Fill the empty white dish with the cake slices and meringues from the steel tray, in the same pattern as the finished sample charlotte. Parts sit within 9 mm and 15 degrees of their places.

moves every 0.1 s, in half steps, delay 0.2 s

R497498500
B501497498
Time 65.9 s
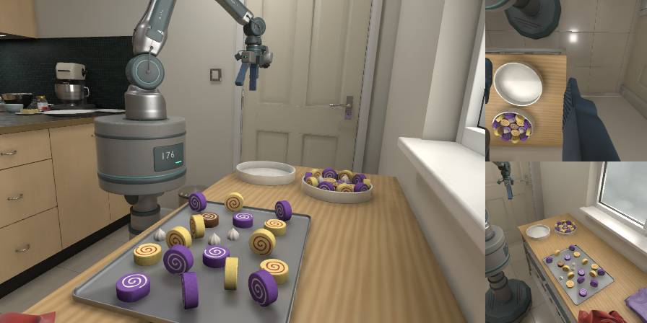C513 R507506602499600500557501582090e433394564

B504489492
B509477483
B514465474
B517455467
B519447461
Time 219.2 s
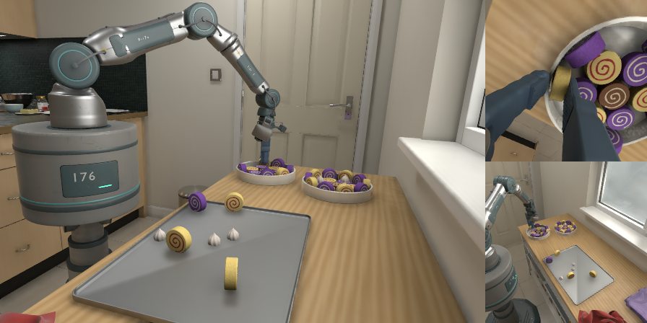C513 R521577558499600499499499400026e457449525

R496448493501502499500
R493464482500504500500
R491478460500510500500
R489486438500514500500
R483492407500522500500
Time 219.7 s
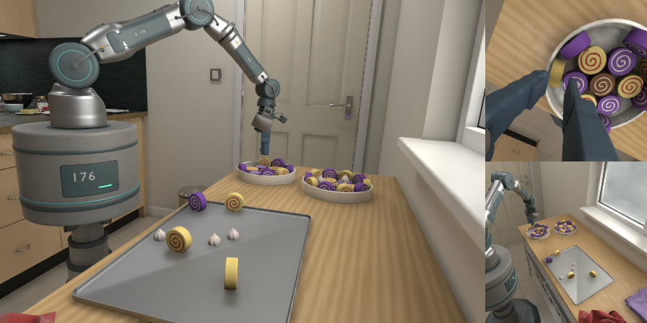C513 R521567554500600500496500400026e455441521

R479496385500526500504
R476498374499530501500
R476498374499530501500
R477498376499530501500
R476498374499530499500
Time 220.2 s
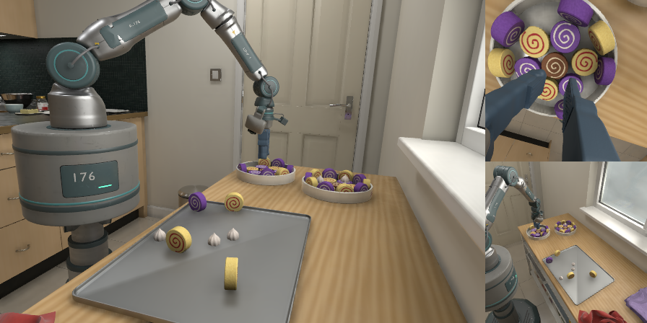C513 R516567525500600500473500404030e454432506

R477496373499530499500
R477496373497530500500
R477498373499528501500
R476498374499528501500
R476498374497530500500
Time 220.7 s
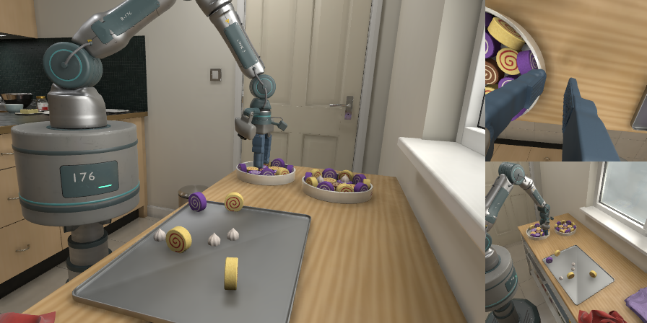C513 R511567492500600500449500414030e453426488

R476496374497530500500
R476498374499530501500
R477496373499530501500
R477498373497530500500
R476498374497530500500
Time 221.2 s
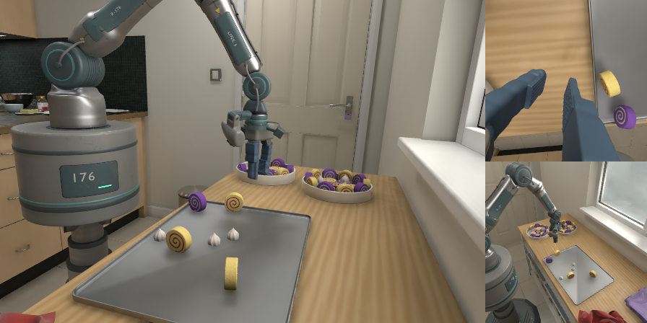C513 R506567459499600501427500431030e451424469

R477498376497530500500
R479496374497530500500
R477496373499528499500
R477496373500528500500
R476498374499530501500
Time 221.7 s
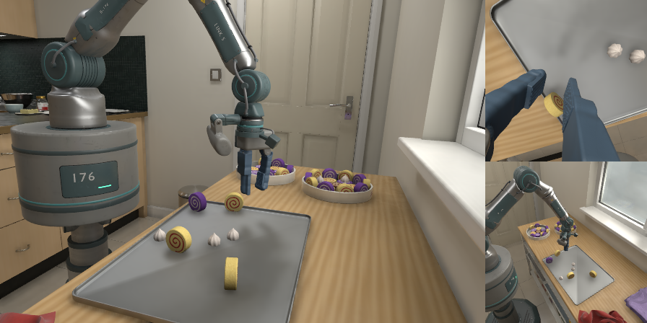C513 R501567426500600500412500453030e447426450

R476498374497530500500
R476498374497530500500
R476496374497530500500
R479498374497530500500
R479500377499528499500
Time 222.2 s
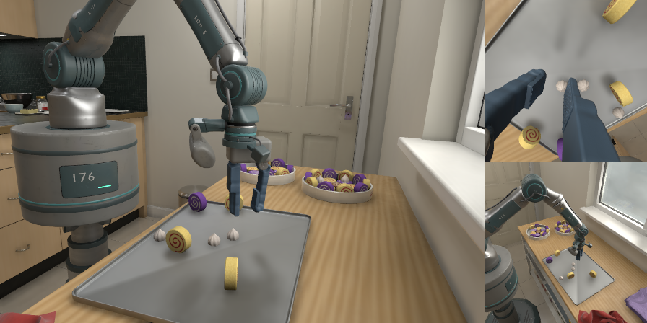C513 R495567394499600500402499478030e442433432

R480500393500524500500
R481500411499520501500
R487498439497516500500
R491498463497510500500
R496498482
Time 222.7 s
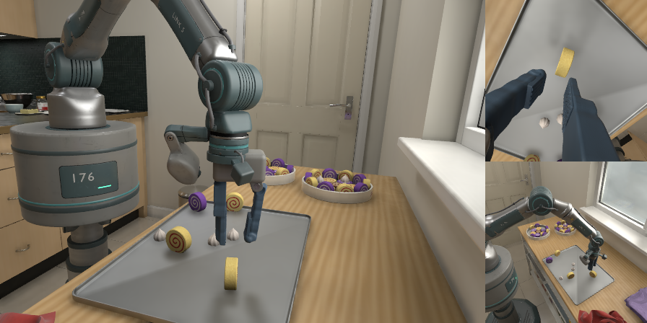C513 R491567368499600501400499499030e439442419

hold
hold
hold
hold
hold
R499508501
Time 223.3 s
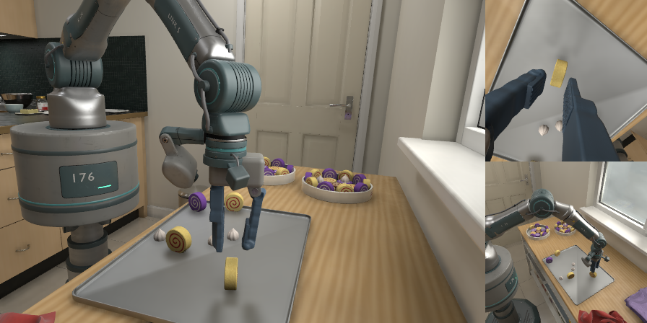C513 R491568365499600500400499500030e438443418

R499522501
R500532500
R500532500
R500528500
R501522501
R506512500
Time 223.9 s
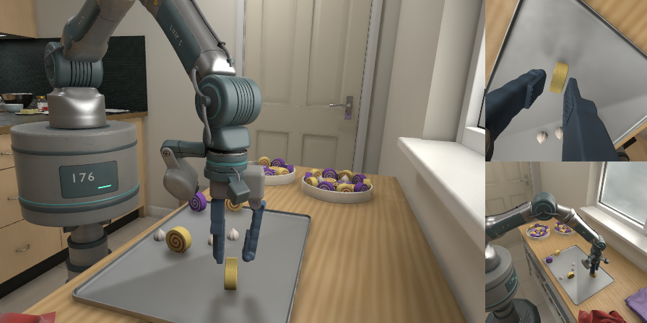C513 R491575365499600500400499500030e440448417

R504508501499502499492
R503502500
R501500501
hold
hold
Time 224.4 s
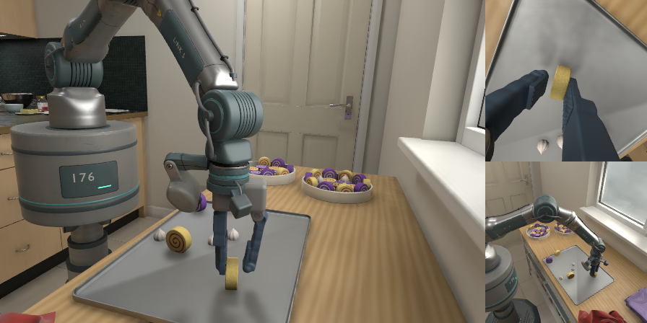C513 R492578365499600499400499501022e441450416

R497496500
hold
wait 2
R499496501501500499497
hold
R497498500500500500500
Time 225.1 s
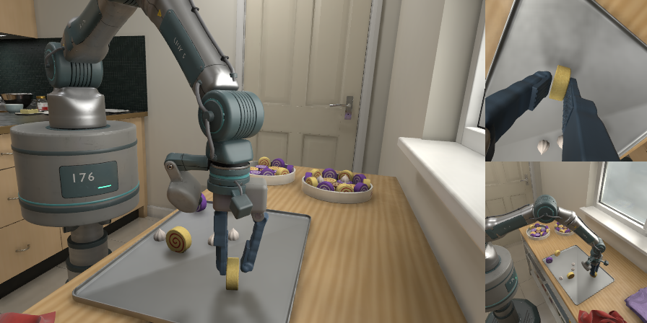C513 R493578365499600500400499501022e441450416

hold
R499498501
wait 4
R499488501
R497478503
R500458508
